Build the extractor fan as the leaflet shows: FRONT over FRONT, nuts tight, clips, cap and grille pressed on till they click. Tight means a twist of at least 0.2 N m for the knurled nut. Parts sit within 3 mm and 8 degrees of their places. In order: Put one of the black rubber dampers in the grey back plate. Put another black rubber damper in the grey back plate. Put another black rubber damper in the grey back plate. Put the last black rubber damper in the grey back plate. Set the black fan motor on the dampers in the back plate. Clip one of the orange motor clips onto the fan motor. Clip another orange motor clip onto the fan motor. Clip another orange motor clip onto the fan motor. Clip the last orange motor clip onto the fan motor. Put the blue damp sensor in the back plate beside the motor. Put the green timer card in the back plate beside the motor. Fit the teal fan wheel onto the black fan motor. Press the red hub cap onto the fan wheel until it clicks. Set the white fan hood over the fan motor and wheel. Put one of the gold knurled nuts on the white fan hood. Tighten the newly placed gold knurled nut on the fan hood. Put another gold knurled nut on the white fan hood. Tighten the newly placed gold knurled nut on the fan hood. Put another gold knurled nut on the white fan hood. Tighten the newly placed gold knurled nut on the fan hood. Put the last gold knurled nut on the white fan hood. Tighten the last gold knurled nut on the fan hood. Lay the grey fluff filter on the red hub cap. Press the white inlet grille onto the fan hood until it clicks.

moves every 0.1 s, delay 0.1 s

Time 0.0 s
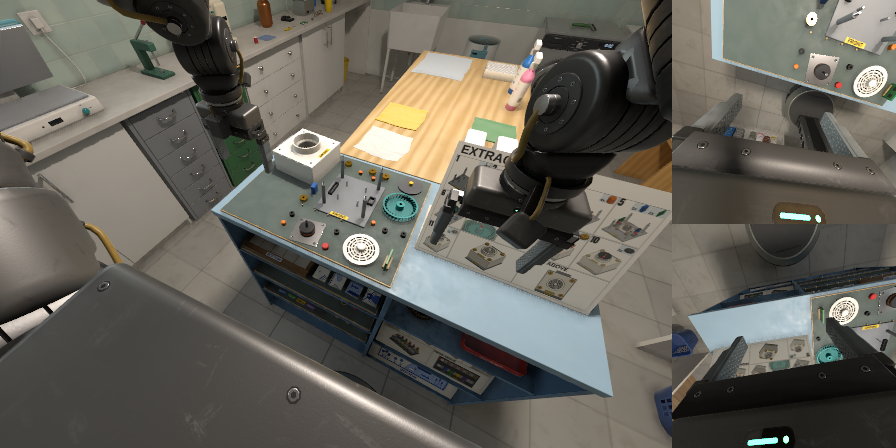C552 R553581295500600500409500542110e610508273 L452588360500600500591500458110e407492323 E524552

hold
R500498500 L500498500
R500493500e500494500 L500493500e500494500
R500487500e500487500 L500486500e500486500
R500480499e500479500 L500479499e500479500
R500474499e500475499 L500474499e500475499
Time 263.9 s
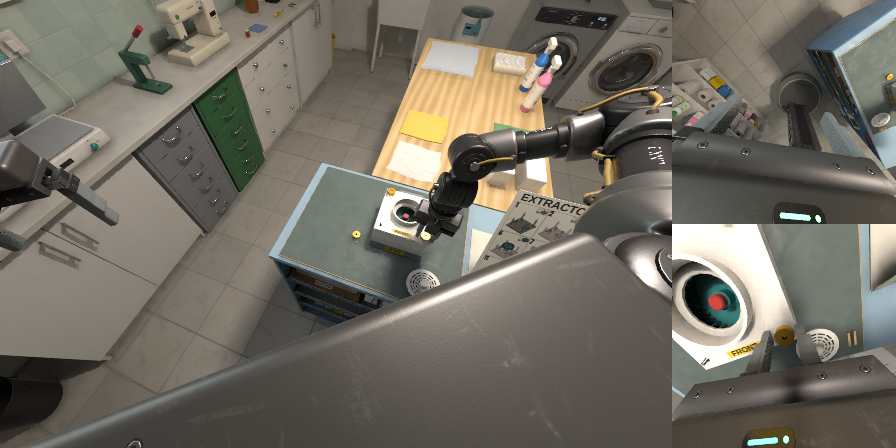C558 R568663335500600500591500459032e621563329 L404578294500600500595500532110e363503249 E480558

R500499500500431501500
R500500500500432500500e501497501
R500500500501432500500
R500500500501431500500
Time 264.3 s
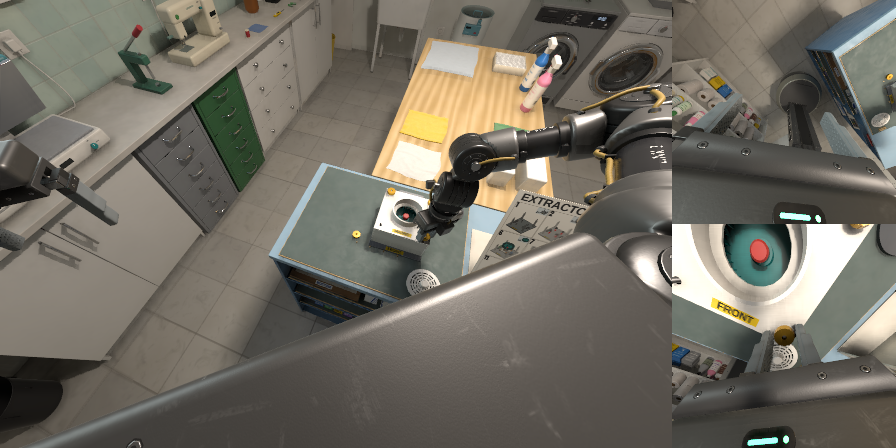C558 R568662335500600500590500545032e621562329 L404578294500600500595500532110e363503249 E480558

R500500500500432500500e499498501
R500500500500432500500
R500500500500432500500
R500500499500433500500e500497501
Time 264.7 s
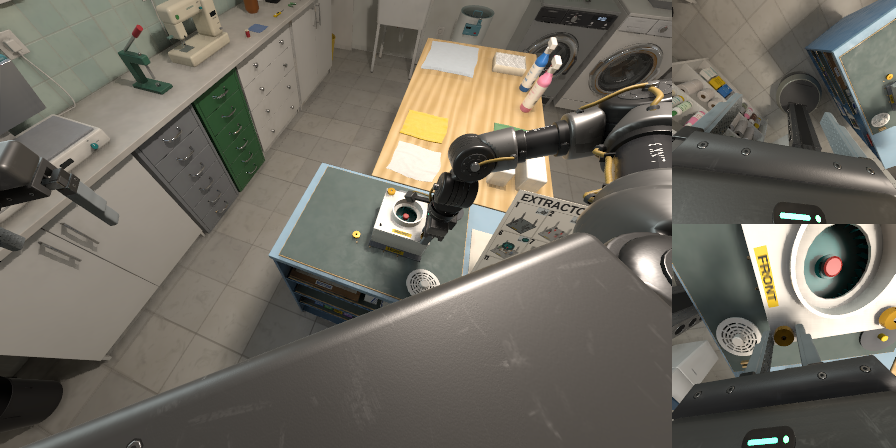C558 R568662335500600500521500598032e620561329 L404578294500600500595500532110e363503249 E480558

R500499499500432500500
R500499500500432500500
R500500500500435500500e500497501
R500500500500456500500
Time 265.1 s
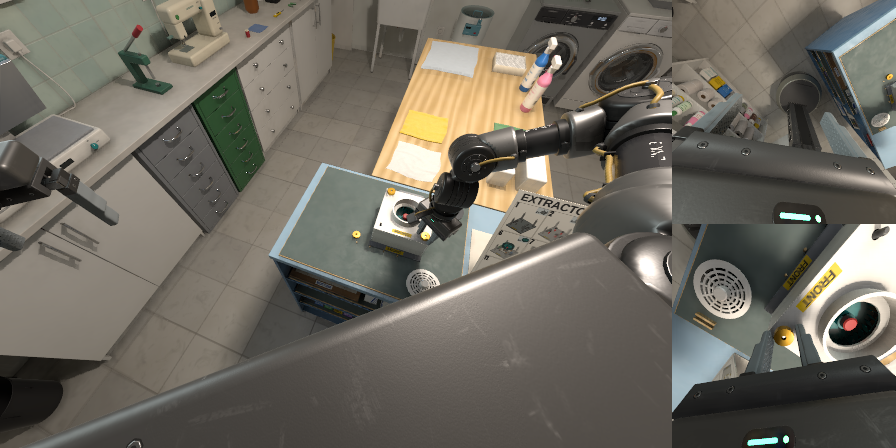C558 R568662335500600500439500579032e620561330 L404578294500600500595500532110e363503249 E480558

R500500500500479500500
hold
hold
hold
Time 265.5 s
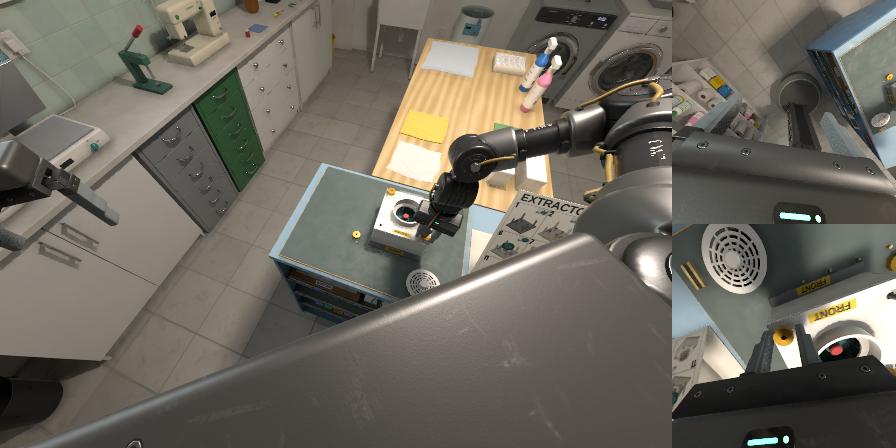C558 R568663335500600500413500549032e620560330 L404579294500600500595500532110e363503249 E480558

R500500500500505500468
R500500500500512500500
R500500500500531500500
R500500500500551500500
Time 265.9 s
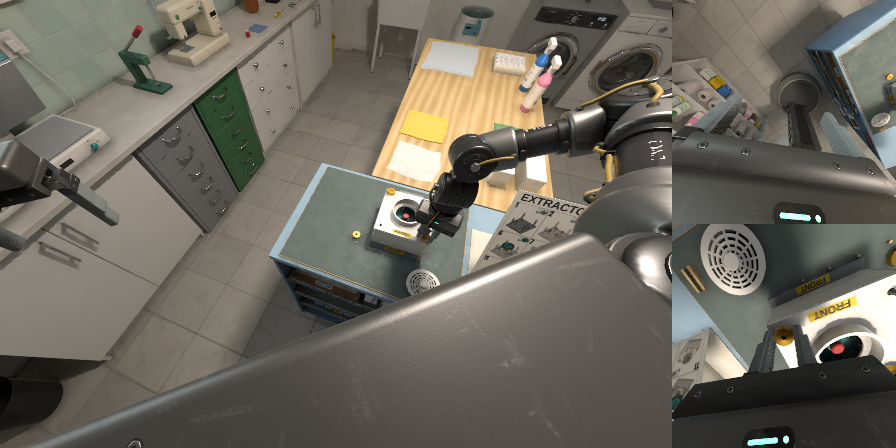C558 R568663335500600500416500554025e620560330 L404579294500600500595500532110e363503249 E480558

R500500500500564500500e500500500
R500500500500568500500
R500500500500568500500
R500500500500568500500
